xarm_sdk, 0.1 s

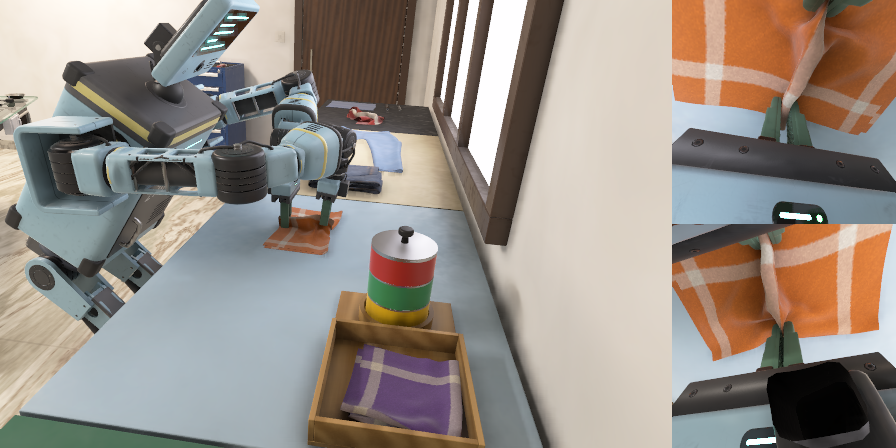R 531 13 33, -11 0 -99, 1 100 0, 3. L 428 17 14, 0 0 -100, 0 -100 0, 9. Base. Camera 700 -1029 498, -12 90 -41, 99 16 5
right.set_servo_cartesian([530.7, 13.0, 33.4, -179.8, -6.3, 179.4])
right.set_gripper_position(20)
left.set_servo_cartesian([428.1, 16.7, 13.7, 179.8, 0.1, 0.0])
left.set_gripper_position(73)
base.move(0.0, 0.0, 0.0)

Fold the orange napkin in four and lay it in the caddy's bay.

right.set_servo_cartesian([531.1, 12.9, 33.2, -179.8, -6.3, 179.4])
right.set_gripper_position(25)
left.set_servo_cartesian([427.8, 17.0, 11.7, 179.7, 0.1, -0.3])
left.set_gripper_position(6)
base.move(0.0, -0.1, 0.0)
